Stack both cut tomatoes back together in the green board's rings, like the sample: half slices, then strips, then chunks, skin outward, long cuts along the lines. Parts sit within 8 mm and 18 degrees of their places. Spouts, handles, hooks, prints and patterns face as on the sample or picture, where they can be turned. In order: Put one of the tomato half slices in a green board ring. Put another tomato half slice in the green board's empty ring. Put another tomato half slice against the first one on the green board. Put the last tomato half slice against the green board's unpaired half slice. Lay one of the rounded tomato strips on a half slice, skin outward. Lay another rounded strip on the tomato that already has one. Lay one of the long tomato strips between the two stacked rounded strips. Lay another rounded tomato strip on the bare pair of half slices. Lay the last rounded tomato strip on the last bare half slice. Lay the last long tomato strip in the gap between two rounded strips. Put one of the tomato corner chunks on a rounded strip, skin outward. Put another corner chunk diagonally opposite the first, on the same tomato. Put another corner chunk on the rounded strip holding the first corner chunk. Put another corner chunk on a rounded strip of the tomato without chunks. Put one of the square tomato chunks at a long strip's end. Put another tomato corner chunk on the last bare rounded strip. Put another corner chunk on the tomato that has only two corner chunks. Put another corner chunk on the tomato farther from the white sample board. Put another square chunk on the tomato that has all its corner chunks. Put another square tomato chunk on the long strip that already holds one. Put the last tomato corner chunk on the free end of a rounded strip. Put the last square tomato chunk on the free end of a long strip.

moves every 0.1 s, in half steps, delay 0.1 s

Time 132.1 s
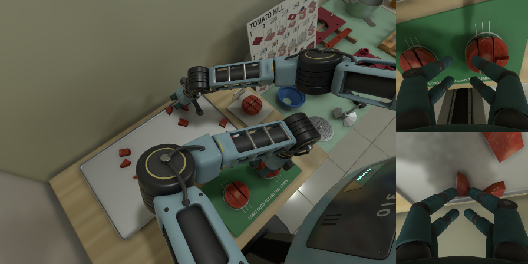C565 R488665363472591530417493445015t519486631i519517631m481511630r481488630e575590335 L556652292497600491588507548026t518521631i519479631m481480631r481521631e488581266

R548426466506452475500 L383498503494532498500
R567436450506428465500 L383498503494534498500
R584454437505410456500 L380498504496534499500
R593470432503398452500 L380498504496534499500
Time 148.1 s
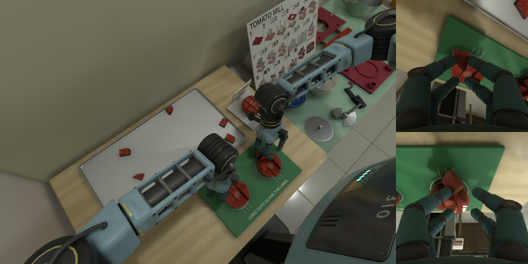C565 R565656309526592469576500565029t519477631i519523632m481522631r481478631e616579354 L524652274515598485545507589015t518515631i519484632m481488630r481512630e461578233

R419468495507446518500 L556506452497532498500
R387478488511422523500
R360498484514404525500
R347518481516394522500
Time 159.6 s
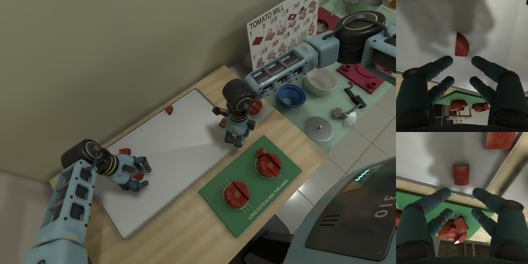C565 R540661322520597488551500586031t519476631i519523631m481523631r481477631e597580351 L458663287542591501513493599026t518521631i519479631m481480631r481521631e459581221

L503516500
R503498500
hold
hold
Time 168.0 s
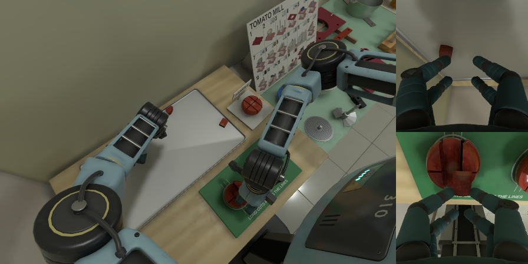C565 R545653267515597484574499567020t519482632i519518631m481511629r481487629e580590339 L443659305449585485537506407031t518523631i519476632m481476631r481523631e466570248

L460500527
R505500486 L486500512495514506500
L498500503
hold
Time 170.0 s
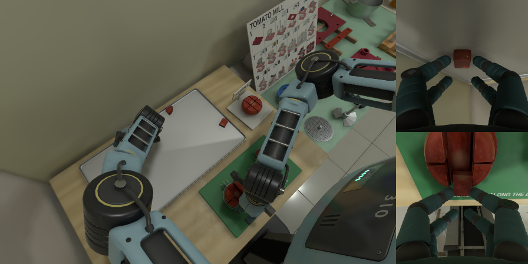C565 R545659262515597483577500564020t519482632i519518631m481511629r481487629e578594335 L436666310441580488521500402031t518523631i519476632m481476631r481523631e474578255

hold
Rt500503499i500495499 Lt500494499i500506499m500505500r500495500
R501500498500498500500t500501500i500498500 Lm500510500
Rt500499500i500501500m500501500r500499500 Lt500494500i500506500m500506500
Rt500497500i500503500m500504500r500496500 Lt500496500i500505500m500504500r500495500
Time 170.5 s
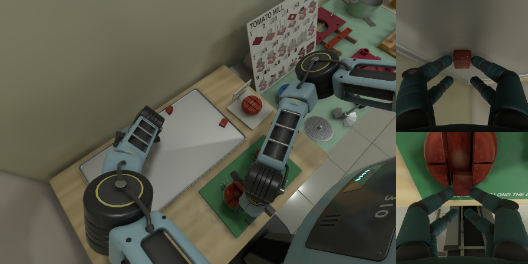C565 R545659262515597483577500564020t519482632i519518631m481511629r481487629e578594335 L436667310441580488521500402027t518521631i519478631m481478631r481522631e474578255

R509498492t500495499i500505499m500505500r500495500 Lt500501500i500499500m500503500r500495500
R516498485t500496500 Li500499500
R526498482i500502500m500506501r500496501 L503496500t500496499i500506498m500504499r500497499
R534500488m500506501r500496501 L503490500
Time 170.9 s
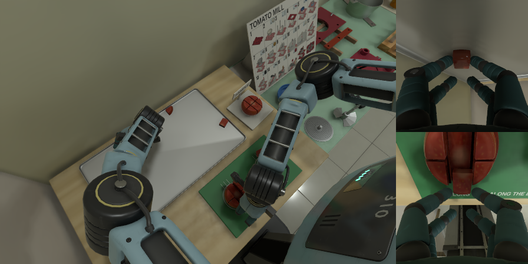C565 R546659261515597483576500565029t519478631i519523631m481515629r481483629e578594334 L436667310441580488521500402023t518519631i519480631m481485631r481516631e474578255

R536500502i500499500 L503476500
R535500513t500501500m500504501r500497501 L505460496500498500500
R520500520 L518440493504490495500
R505500521 L536426489509480492500
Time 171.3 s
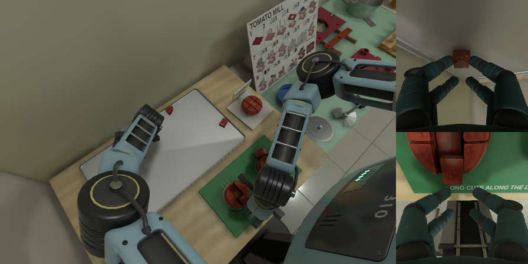C565 R551659261515597483576500565030t519477632i519523631m481520630r481479630e580595336 L436664310441580488521500402020t518517631i519481631m481487630r481514630e472576254

R492498521 L564426478515464486500
R486498522 L590434469520446480500
R487498518 L613452462521432475500
R493498510 L625468458521422475500e486484482
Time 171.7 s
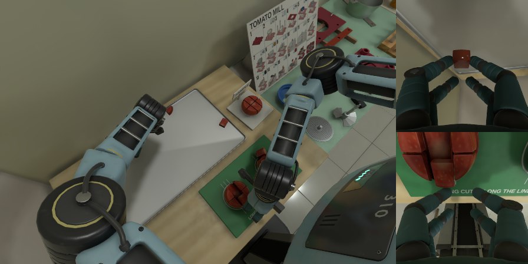C565 R551659264515597483576500565029t519478632i519523631m481521631r481478631e582593338 L442654308447584485533505406020t518517631i519481631m481487630r481514630e467568250

R504484498 L632482456516418475500
R512466491 L635490455512414477500
R514450508500500503500 L635496455507412478500
R514442538502500504500 L633500454503412480500
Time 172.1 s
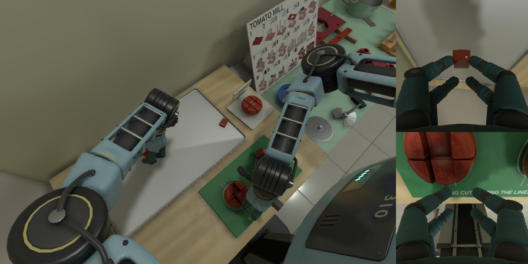C565 R551657265515597483576500565029t519478632i519523631m481522631r481478631e582592339 L465649301470592477574507433020t518517631i519481631m481487630r481514630e464566246

R510446587506500505500 L635504455496412482500
R506456626510500507500 L635506455492410484500
R496472656511500508500 L635508458486410485500
R487486669513500510500 L635508456482412487500
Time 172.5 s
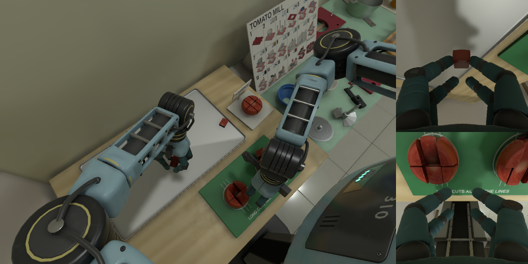C565 R552648276512598485576500565029t519478632i519523631m481522631r481478631e589585346 L487650293493594468597499476020t518517631i519481631m481487630r481514630e464570245

R470498672514500511500 L635508456477414488500
R454508670514500511500 L633510454473414490500
R437512662514500511500 L630510455469418492500
R428512651514500511500 L624508457466424492500
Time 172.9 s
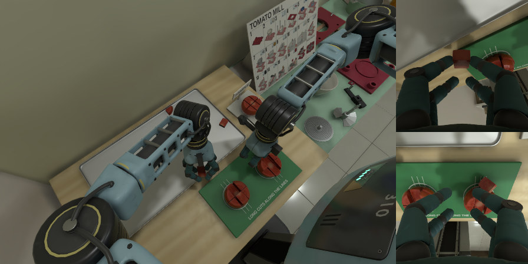C565 R548647304506599492576501565029t519478632i519523631m481522631r481478631e604577354 L509651286517590460597493525020t518517631i519481631m481487630r481514630e466576244

R430510625513500510500 L603504465468438493500
R440506595510500507500 L580502472472452497500
R460502557 L551500481481470499500
R480500527505502504500 L528500489
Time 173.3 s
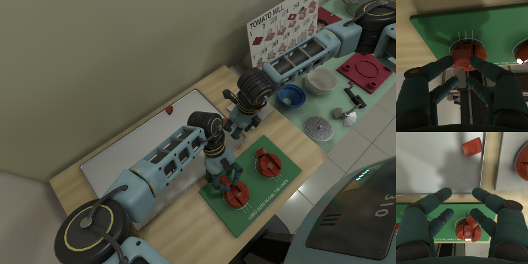C565 R536649326501600498576500565029t519478632i519523631m481522631r481478631e604575354 L527652280535582455580498559020t518517631i519481631m481487630r481514630e468582245

hold
hold
hold
hold
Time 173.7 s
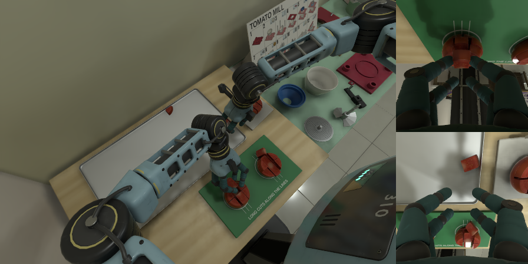C565 R534649330500600500577500564029t519478632i519523631m481522631r481478631e604574354 L531652279539580454576500565020t518517631i519481631m481487630r481514630e469583245

hold
hold
R500500497
hold
R500500497
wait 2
L501512498
L501526498500498500500
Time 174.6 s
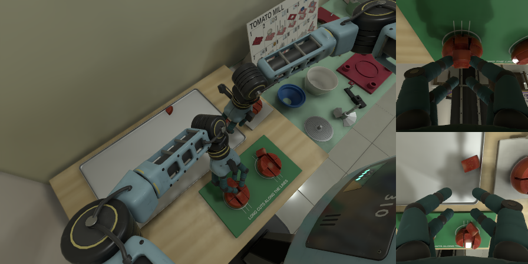C565 R533650330500600500577500564029t519478632i519523631m481522631r481478631e603575354 L531652279539580454576500565020t518517631i519481631m481487630r481514630e469583245

L502532497
L501528496
L500520497
L501514498
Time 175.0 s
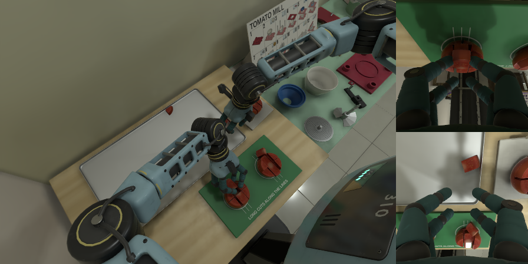C565 R533650330500600500577500564029t519478632i519523631m481522631r481478631e603575354 L531656279539580454576500565020t518517631i519481631m481487630r481514630e470585245

hold
hold
hold
hold
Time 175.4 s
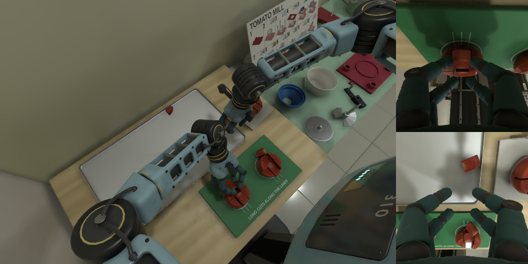C565 R533650330500600500577500564029t519478632i519523631m481522631r481478631e603575354 L531658279539580454576500565020t518517631i519481631m481487630r481514630e470586245

Lt500498500i500503500
L500498497501498498500t500501500i500501500
Lt500502500i500498500m500498500r500502500
L498498499t500504500i500496500m500495500r500505500
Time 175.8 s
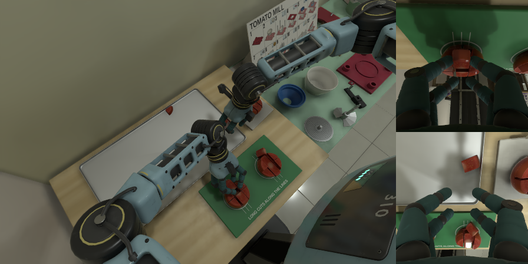C565 R533650330500600500577500564029t519478632i519523631m481522631r481478631e603575354 L531658279540580454575500566022t518518632i519480632m481487630r481514630e470586245

L492500507t500504500i500495500
L487500515i500497500m500494501r500505501
L475498517i500500499m500495501r500504501
L467498511m500496501
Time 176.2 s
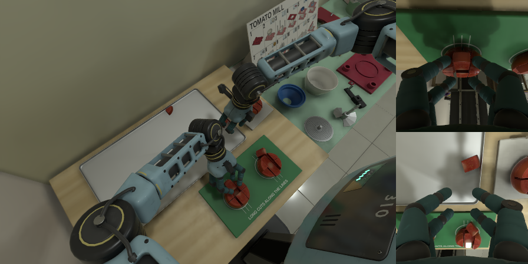C565 R533650330500600500577500564029t519478632i519523631m481522631r481478631e603575354 L529658281540580455575499566030t518522632i519476632m481482630r481519630e470586245

L462498494i500501500m500497501
L464500481m500498500r500502500e483486483
L479500475
L496500475m500499500
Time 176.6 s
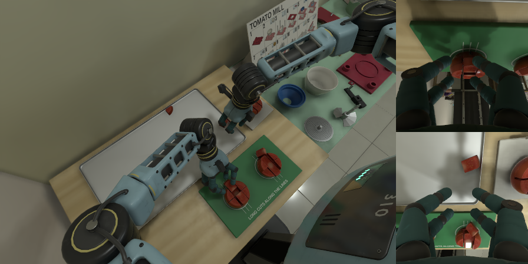C565 R533650330500600500577500564029t519478632i519523631m481522631r481478631e603575354 L523658280540580455575499566029t518523632i519477631m481479631r481521631e468585243

L511498476m500499500
L516500475
L514500481
L510496487
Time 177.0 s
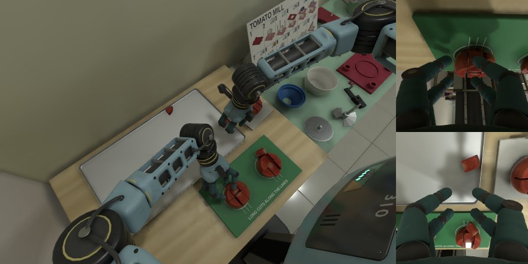C565 R533650330500600500577500564029t519478632i519523631m481522631r481478631e603575354 L524658277540580455575499566029t518523632i519477631m481478631r481522631e467584241

L500482500
L490466510502500501500
L480452513505500506500
L470446510512500511500
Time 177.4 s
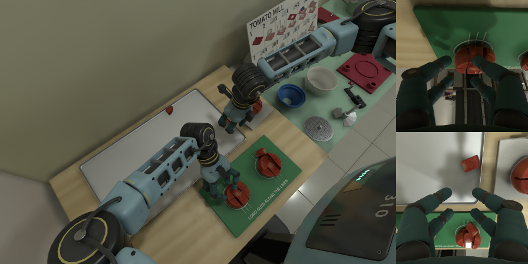C565 R533650330500600500577500564029t519478632i519523631m481522631r481478631e603575354 L524655277540580455575499566029t518523632i519477631m481478631r481522631e466583240

L453452510523500519500
L434460511531500528500
L419478512539500534500
L410492513543500539500
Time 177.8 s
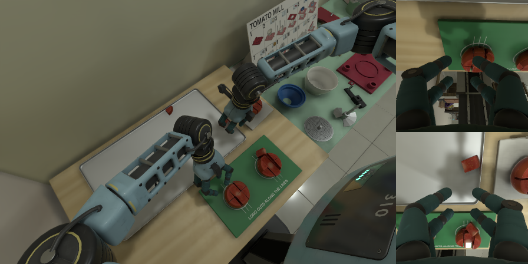C565 R533650330500600500577500564029t519478632i519523631m481522631r481478631e603575354 L515648279530589467575500566029t518523632i519477631m481478631r481522631e462576236

L410504513546500539500
L415510514544502538500
L430510510536502532500
L447508508528502526500
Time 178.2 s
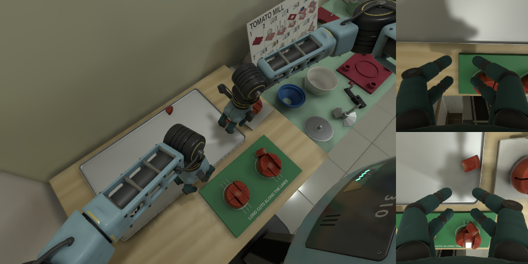C565 R533650330500600500577500564029t519478632i519523631m481522631r481478631e603575354 L500648282510599490575499566029t518523632i519477631m481478631r481522631e457570226

L466504505518502516500
hold
hold
hold
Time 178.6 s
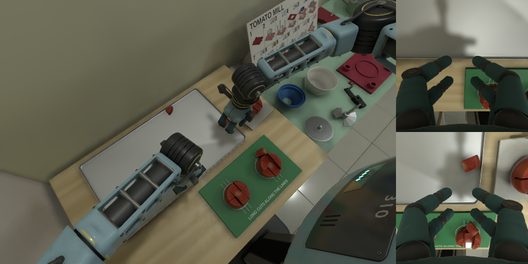C565 R533650330500600500577500564029t519478632i519523631m481522631r481478631e603575354 L494649283501600501576499565029t518523632i519477631m481478631r481522631e456569221

hold
B501501499
B506504489
B514510474
B519514464
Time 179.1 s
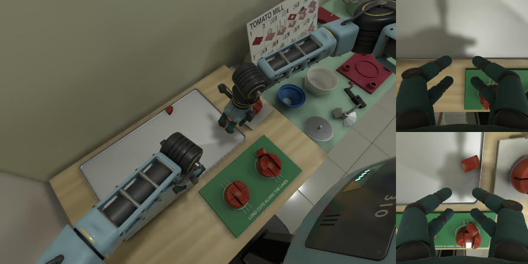C565 R534649330500600500577500563029t519478632i519523631m481522631r481478631e604575354 L494649284501600501577499564029t518523632i519477631m481478631r481522631e455569223

B518513467
B510507482
hold
hold
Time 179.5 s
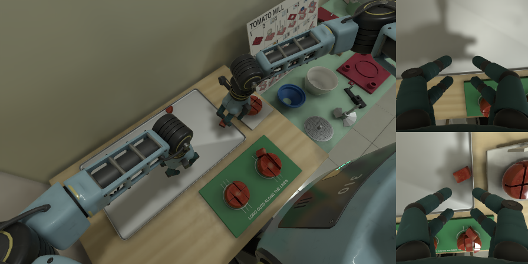C565 R532650337500600499583500556029t519478632i519523631m481522631r481478631e606575354 L489650295501600500582499557029t518523632i519477631m481478631r481522631e446569236

hold
hold
hold
hold
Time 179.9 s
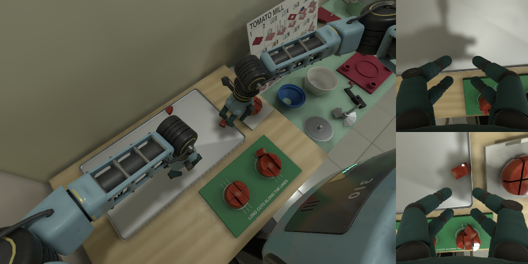C565 R535649336499600500583500556029t519478632i519523631m481522631r481478631e606575354 L491649293500600501582499557029t518523632i519477631m481478631r481522631e447569236

hold
hold
hold
hold
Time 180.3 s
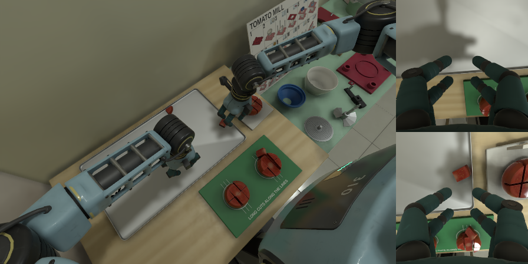C565 R534650336500600500583500556029t519478632i519523631m481522631r481478631e606575354 L490649294501600501582499557029t518523632i519477631m481478631r481522631e447569236

hold
hold
R506500494499512497500t500499499i500501500m500502500r500498500 L498500511503490499500
R511498486499526495500 L496498526507476497500
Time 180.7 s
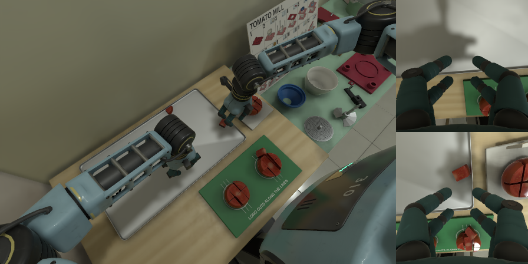C565 R534650336500600500583500556029t519478632i519523631m481522631r481478631e606575354 L490649294501600501582499557029t518523632i519477631m481478631r481522631e447569236

R521498473497552489500 L490498555510454495500
R529498464498572485500t500499500 L488498579513436489500
R535500458499590478500 L483500599515420486500
R538500453501600475500 L482500608517412482500
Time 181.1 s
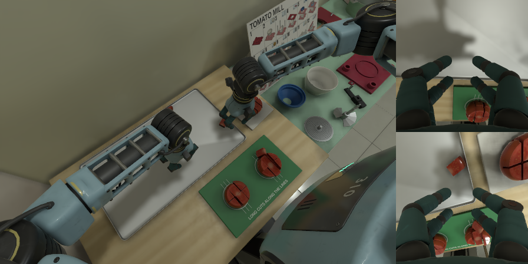C565 R536649333505600498593496535031t519477631i519523631m481523631r481477631e606576354 L489649301503600505568494573029t518523632i519477631m481478631r481522631e447570238

R540502449505604473500 L481502614518408478500
R540504449509606470500 L481506614517406475500
R541510447511604469500 L481516614516406473500
R540514449514604469500 L481528614516406470500
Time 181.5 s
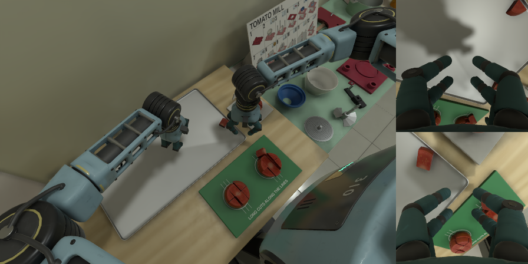C565 R542650326515599494598484486031t519476631i519524631m481523631r481477631e604579353 L486650318508599515530483594029t518523632i519477631m481478631r481522631e450574244

R540520449518602466500 L481540614513408466500e540540554
R541524450521602466500e486526489 L479548613512410465500
R540524452523598465500 L479544613511412462500
R538520453525592466500 L481538605510418464500
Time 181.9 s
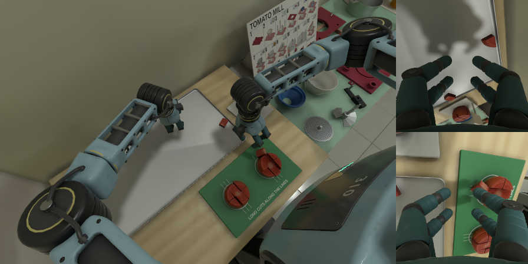C565 R550653317530595489564472428031t519476631i519524631m481523631r481477631e602583351 L482656339514595529469476592029t518523632i519477631m481478631r481522631e456581252

R531514460523576469500 L485526587508430467500
R524508468519560476500 L489516566506446474500
R515504479513538487500 L492508540505466484500
R509500489
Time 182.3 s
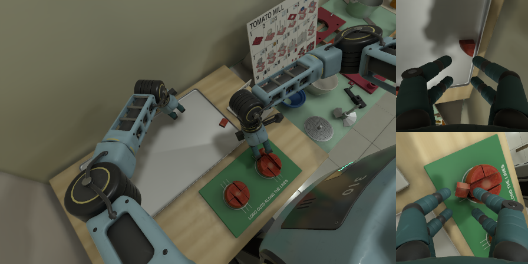C565 R555655311539591485524474406031t519476631i519524631m481523631r481477631e601587349 L480661354518591538434482573029t518523632i519477631m481478631r481522631e465586261

hold
hold
hold
L501498498
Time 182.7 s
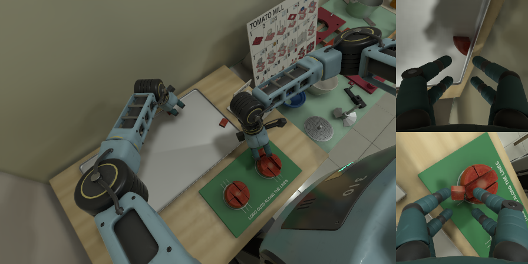C565 R556656309541590484511478403031t519476631i519524631m481523631r481477631e601588349 L479661358518589541426485565029t518523632i519477631m481478631r481522631e467587262

L500504500t500497499i500504499m500503499r500497499
R500504500499498497500 L499514502501502498500t500496499i500506499m500505499r500496499
R500506500 L499522502t500497499i500504499m500503499r500498499
R501510498 L502524501t500497499i500504499m500503499r500497499
R501512498500500500500 L504520498t500501501i500498501m500498501r500501501
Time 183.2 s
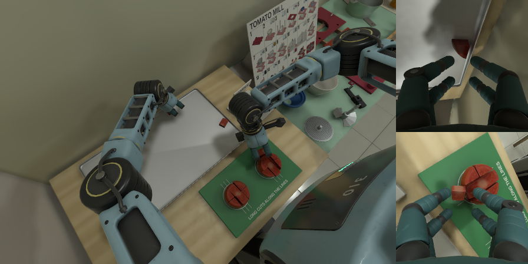C565 R556656309542589484511477403031t519476631i519524631m481523631r481477631e600588349 L479664358519589542426485566022t518519631i519482631m481481630r481519630e468588263

R501516498 L508512491498500499500i500498501m500498501
R501518498 L511502486495500497500t500502501
R501518498 L513498482492500493500
R501516498 L514496480487500490500i500499500
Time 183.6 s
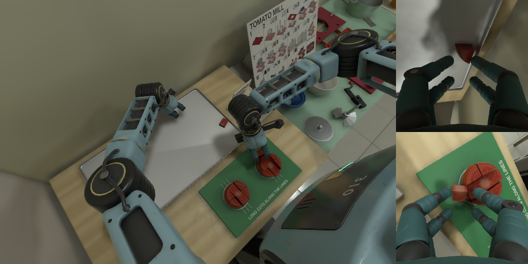C565 R556659309542589484511477403031t519476631i519524631m481523631r481477631e600589348 L480666357520589540426487566024t518521631i519480631m481480631r481521631e469590263

R501516498 L513496482484500488500
R501514498 L513496487485500486500
R501514498 L508496491487500487500
R501512498 L502496497489500491500
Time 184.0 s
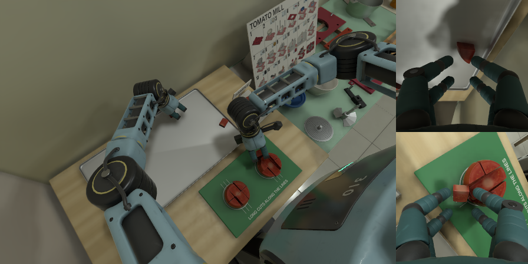C565 R556662309542589484511477403031t519476631i519524631m481523631r481477631e600590347 L482666355526591533425497567025t518521631i519480631m481480631r481521631e470589264

R501510498 L496500500491500492500
R501508498 L493502500491500492500
L490504497
R503504499 L491504495495500497500
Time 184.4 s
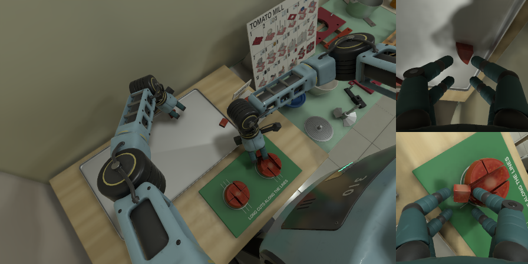C565 R556663309542589484511477403031t519476631i519524631m481523631r481477631e600591347 L481666355531591528425505566025t518521631i519479631m481480631r481521631e474589268

L494504494
hold
L500500496
hold
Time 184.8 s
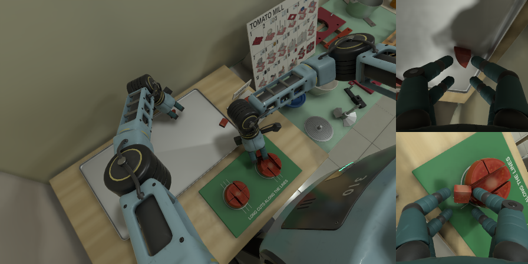C565 R556664309542589484511477403031t519476631i519524631m481523631r481477631e600591347 L480667355532591526426507566025t518521631i519479631m481480631r481521631e476589270

hold
hold
hold
L503496495
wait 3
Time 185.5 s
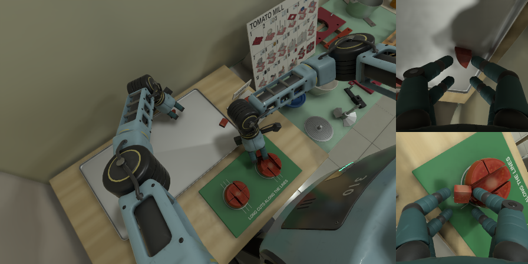C565 R556664309542589484511477403031t519476631i519524631m481523631r481477631e600591347 L480667354532591526426507566025t518521631i519479631m481480631r481521631e476589269

hold
R500500496t500510500i500495500m500490500r500510500 L501498498t500494500i500505500m500505500r500495500
hold
Rt500505500i500495500m500495500r500505500 Lt500494500i500505500r500495500
Ri500499500m500498500r500502500 Lt500495500i500505500m500505500r500495500
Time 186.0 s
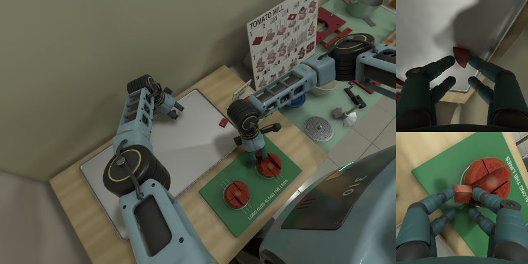C565 R556664309542589484511477403022t519483631i519521631m481516631r481484631e600591347 L480667355532591526426507566017t518516631i519483631m481483631r481517631e476589269

R502498497t500502499i500494498m500498499r500502499 Lt500499500i500502500m500505500r500495500
Rr500503499 Lt500497499i500505498m500504499r500496499
Rt500504499m500497499r500503499 Lt500497498
Lt500494498i500507498m500503499r500497499
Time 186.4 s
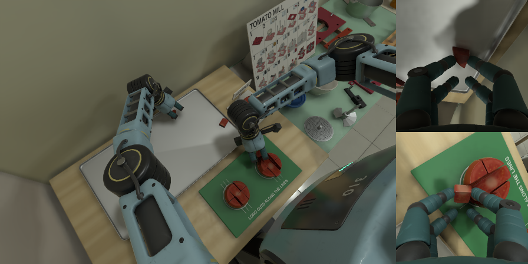C565 R556664309542589484511477403021t519483631i519520631m481515630r481486630e600591347 L480667355532591526426507566014t518515632i519484631m481488631r481512631e476589269

R500496500 L500496496
R501492503 L500490496
R500478507 L500476496t500496499
R500466512500498500500 L502458497
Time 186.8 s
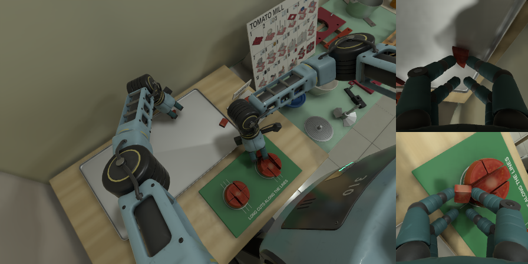C565 R556663309542589484511477403021t519483631i519520631m481513630r481487630e600591347 L480666355532591526425507566013t518513631i519484632m481490630r481510630e476589269

R501462510498488503500 L501436494500504500500
R501468505493474508500 L503418490501508503500
R505476503486450512500 L507414485503514507500
R508484502481428516500 L510424480503522511500
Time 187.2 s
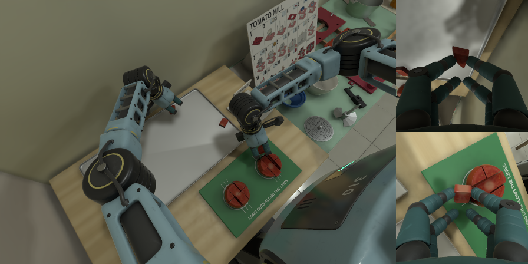C565 R556658311541590486520476405021t519483631i519520631m481513630r481487630e601588349 L480656354531591526427506568013t518513631i519484632m481490630r481510630e470586266

R510490503477410519500 L513444475503526511500
R510496503475398518500 L513462475503530514500
R511498504476394516500 L514478473503530514500
R511498504476390513500 L513488475503532514500
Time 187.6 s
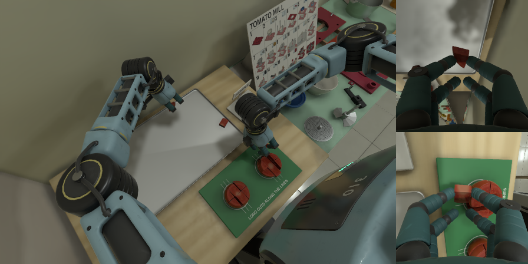C565 R557656312537593493566469431021t519483631i519520631m481513630r481487630e602585350 L482647351528593524437499578013t518513631i519484632m481490630r481510630e464581263

R511498504479390511500 L514496473502532513500
R510498503479390508500 L514498473502532513500
R510498503481390505500e495474509 L514498473502530513500
R510500503482388503500e492470509 L513498475502530513500
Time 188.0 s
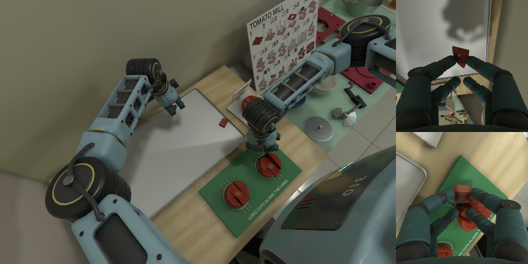C565 R559656313532595503594469487021t519483631i519520631m481513630r481487630e603583351 L484646347525595520453494588013t518513631i519484632m481490630r481510630e461579261

R511500504484388500500 L513498475502532513500
R511500504485388498500 L513498475502532513500
R510500503487388495500 L513498475500532512500
R510500503489388491500 L514500473500532512500
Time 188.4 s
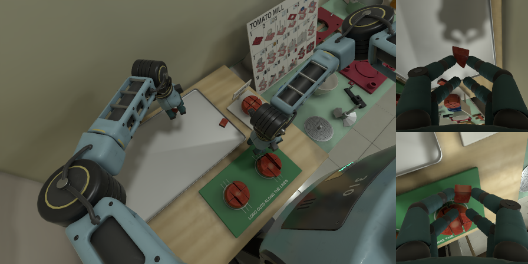C565 R560656314526596513583471548021t519483631i519520631m481513630r481487630e601578353 L485646343521596517470490595013t518513631i519484632m481490630r481510630e460578259

R510500503491388488500 L514500473500532512500
R511500504492388486500 L514500473500532512500
R511502504494388483500 L513500475500532512500
R511502504495390481500 L513502475500532512500
